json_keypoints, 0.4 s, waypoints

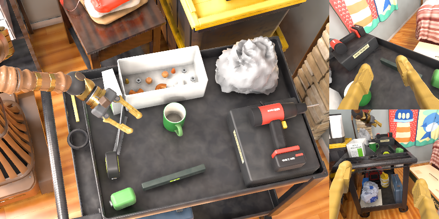R 337 -95 984, 19 98 -7, 92 -20 -32, 100. L 421 582 1044, 67 64 -38, 69 -73 -2, 40. Camera 959 453 2438, -36 16 -92, 32 95 4
{"right": {"points": [313.9, -212.2, 991.5, 281.6, -82.5, 1003.1, 392.4, -106.9, 964.2]}, "left": {"points": [340.8, 505.1, 1090.3, 441.6, 559.9, 1044.0, 400.2, 603.7, 1044.9]}}

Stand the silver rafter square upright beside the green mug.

{"right": {"points": [314.0, -212.1, 991.4, 281.5, -82.5, 1003.1, 392.4, -106.7, 964.1]}, "left": {"points": [355.8, 532.1, 1065.5, 416.0, 623.0, 1007.1, 358.7, 641.3, 1007.5]}}
